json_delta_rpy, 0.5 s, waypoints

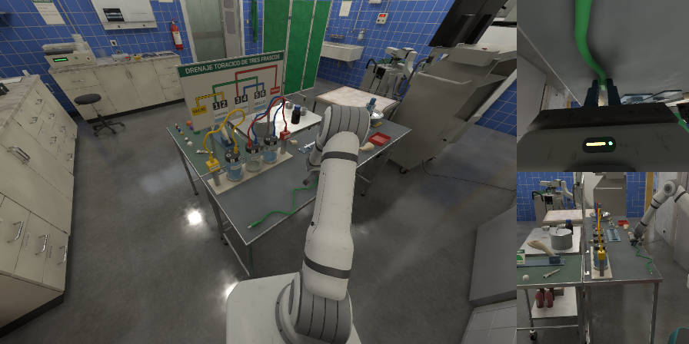R 641 -302 18, 40 -49 -78, 78 62 1, 14. Base. Camera 6 139 700, 72 -10 -69, -14 -99 0

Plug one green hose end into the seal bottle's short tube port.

{"arm": {"position": {"x": 3.3, "y": 9.4, "z": 70.6}, "rotation": {"roll": 17.6, "pitch": -0.5, "yaw": -13.6}, "grip": 0.00}, "base": {"forward": 0.2, "left": 0.0, "turn_left": 0.0}}
